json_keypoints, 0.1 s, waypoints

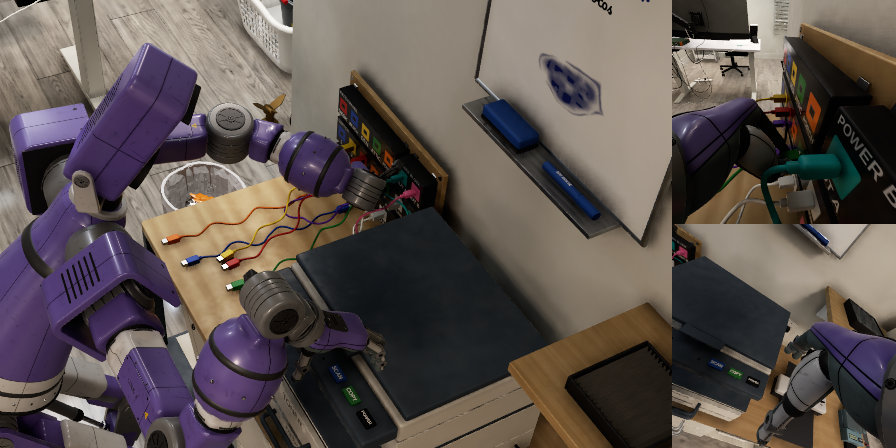R 339 -481 459, 0 0 -100, 100 0 0, 96, tips 15 -12 123, 21 106 124, 4 106 125, -13 107 122. L 699 117 168, 58 14 -80, 24 -97 0, 1, tips 14 -36 124, 15 -60 126, 6 -45 62, -10 -44 56. Base. Camera -61 -1308 1675, 30 64 -71, 92 -38 4
{"right": {"points": [338.6, -481.4, 579.4, 280.6, -481.4, 459.4, 396.6, -481.3, 459.4], "thumb": [14.9, -12.0, 123.1], "index": [21.1, 105.6, 124.2], "middle": [3.9, 106.3, 125.3], "ring": [-12.5, 106.7, 121.6]}, "left": {"points": [629.6, 100.2, 264.3, 701.8, 106.7, 168.1, 696.7, 127.5, 168.1], "thumb": [14.1, -36.4, 123.8], "index": [15.4, -60.5, 125.6], "middle": [6.5, -45.1, 62.5], "ring": [-10.0, -43.7, 55.5]}, "base": [0.0, 0.0, 0.000]}

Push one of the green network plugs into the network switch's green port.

{"right": {"points": [340.6, -480.9, 578.9, 282.6, -481.0, 458.9, 398.6, -480.9, 458.9]}, "left": {"points": [637.7, 100.9, 262.3, 710.6, 107.6, 166.7, 705.9, 127.1, 166.6], "thumb": [21.2, -68.7, 108.1], "index": [22.7, -25.8, 107.0], "middle": [6.4, -44.3, 63.0], "ring": [-10.0, -43.8, 55.6]}, "base": [0.6, -0.4, 0.000]}
